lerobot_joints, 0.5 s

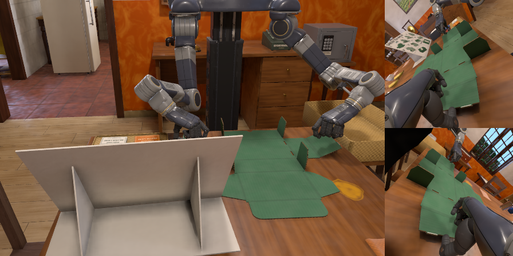R joints 5 31 25 84 36 -115 -83, 479 -225 795, 5 13 -99, 31 94 14, 32, tips 15 14 108, 16 78 107, 6 43 74, -10 40 66, -22 39 60. L joints 56 52 -63 72 87 -86 -74, 505 242 793, 3 -13 -99, -20 97 -13, 32, tips 15 -13 108, 16 -78 107, 6 -44 74, -10 -40 66, -21 -39 60. Torso joints 500. Base. Camera 1436 -325 1304, -90 10 -43, 11 99 0
{"right_j1.pos": 5.3, "right_j2.pos": 31.0, "right_j3.pos": 25.0, "right_j4.pos": 84.1, "right_j5.pos": 35.7, "right_j6.pos": -114.7, "right_j7.pos": -83.5, "right_grip.pos": 33, "right_thumb_x.pos": 14.8, "right_thumb_y.pos": 14.0, "right_thumb_z.pos": 107.5, "right_index_x.pos": 16.2, "right_index_y.pos": 78.1, "right_index_z.pos": 107.3, "right_middle_x.pos": 6.2, "right_middle_y.pos": 43.4, "right_middle_z.pos": 74.4, "right_ring_x.pos": -10.0, "right_ring_y.pos": 39.9, "right_ring_z.pos": 66.2, "right_little_x.pos": -21.5, "right_little_y.pos": 39.4, "right_little_z.pos": 59.5, "left_j1.pos": 55.8, "left_j2.pos": 51.5, "left_j3.pos": -62.7, "left_j4.pos": 72.0, "left_j5.pos": 87.4, "left_j6.pos": -85.6, "left_j7.pos": -73.7, "left_grip.pos": 34, "left_thumb_x.pos": 14.7, "left_thumb_y.pos": -13.2, "left_thumb_z.pos": 108.2, "left_index_x.pos": 16.0, "left_index_y.pos": -77.7, "left_index_z.pos": 107.3, "left_middle_x.pos": 6.2, "left_middle_y.pos": -43.7, "left_middle_z.pos": 74.1, "left_ring_x.pos": -9.9, "left_ring_y.pos": -39.9, "left_ring_z.pos": 66.0, "left_little_x.pos": -21.3, "left_little_y.pos": -38.9, "left_little_z.pos": 59.7, "t1.pos": 499.9, "forward.pos": 0.0, "left.pos": 0.0, "turn_left.pos": 0.0}

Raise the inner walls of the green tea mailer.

{"right_j1.pos": -0.3, "right_j2.pos": 30.0, "right_j3.pos": 27.6, "right_j4.pos": 86.8, "right_j5.pos": 43.7, "right_j6.pos": -112.6, "right_j7.pos": -77.1, "right_grip.pos": 27, "right_thumb_x.pos": 16.8, "right_thumb_y.pos": 19.0, "right_thumb_z.pos": 105.0, "right_index_x.pos": 16.0, "right_index_y.pos": 77.4, "right_index_z.pos": 107.4, "right_middle_x.pos": 6.2, "right_middle_y.pos": 43.5, "right_middle_z.pos": 74.0, "right_ring_x.pos": -10.1, "right_ring_y.pos": 40.0, "right_ring_z.pos": 65.6, "right_little_x.pos": -20.7, "right_little_y.pos": 39.4, "right_little_z.pos": 59.1, "left_j1.pos": 53.5, "left_j2.pos": 48.3, "left_j3.pos": -59.6, "left_j4.pos": 75.6, "left_j5.pos": 91.5, "left_j6.pos": -84.3, "left_j7.pos": -70.4, "left_grip.pos": 26, "left_thumb_x.pos": 16.9, "left_thumb_y.pos": -18.8, "left_thumb_z.pos": 105.1, "left_index_x.pos": 16.0, "left_index_y.pos": -77.1, "left_index_z.pos": 107.6, "left_middle_x.pos": 6.2, "left_middle_y.pos": -43.2, "left_middle_z.pos": 73.4, "left_ring_x.pos": -10.0, "left_ring_y.pos": -40.0, "left_ring_z.pos": 65.6, "left_little_x.pos": -21.0, "left_little_y.pos": -38.9, "left_little_z.pos": 59.8, "t1.pos": 498.8, "forward.pos": 0.0, "left.pos": 0.1, "turn_left.pos": 0.0}
